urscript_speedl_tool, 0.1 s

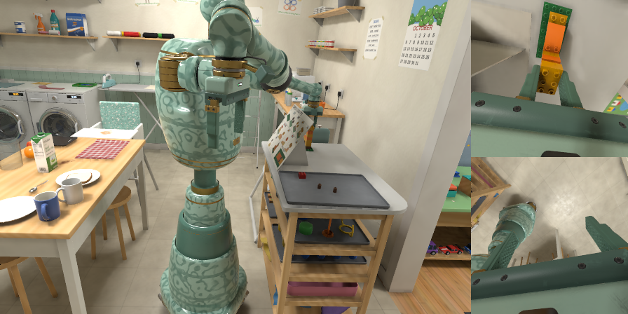R -9 187 593, 0 100 0, -42 0 -91, 110. L 472 462 1690, 2 100 -1, 100 -2 -3, 31. Base. Camera 610, 2 37 93, 100 -5 0

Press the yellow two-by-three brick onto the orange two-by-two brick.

speedl(in_tool([0.000, 0.000, 0.000, 0.00, 0.00, 0.00]), a=5) # right
rq_move(0) # right
speedl(in_tool([0.006, -0.006, 0.012, 0.00, 0.00, 0.00]), a=5) # left
rq_move(255) # left
set_base([0.000, 0.000, 0.00])
